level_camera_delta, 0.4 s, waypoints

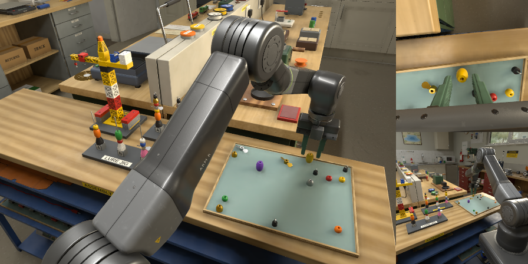R 339 574 694, 0 100 0, 92 0 -40, 34. Base. Camera 624, -2 58 82, 100 3 0

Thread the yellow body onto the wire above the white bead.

R501520501500500500500
